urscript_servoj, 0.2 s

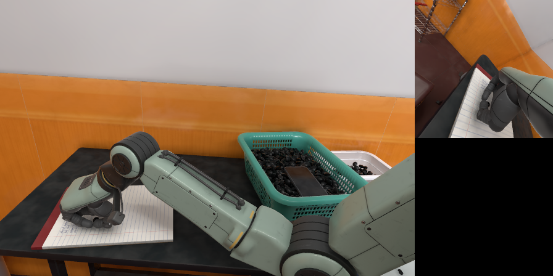R joints -69 24 88 1 -71 -25, 314 622 10, 26 2 -96, 2 100 2, 0, tips 22 44 129, 25 65 131, 8 53 78, -13 51 70. Torso joints 546. Camera -137 355 470, 90 3 -43, 5 -100 5
servoj([-1.2055, 0.4151, 1.5324, 0.0101, -1.2332, -0.4295])
rq_move(255)
set_thumb([0.022, 0.044, 0.129])
set_index([0.025, 0.065, 0.131])
set_middle([0.008, 0.053, 0.078])
set_ring([-0.013, 0.051, 0.070])
set_torso([0.546])

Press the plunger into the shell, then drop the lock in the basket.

servoj([-1.1992, 0.4139, 1.5339, 0.0281, -1.2342, -0.4563])
rq_move(254)
set_thumb([0.023, 0.048, 0.127])
set_index([0.025, 0.062, 0.130])
set_ring([-0.013, 0.051, 0.069])
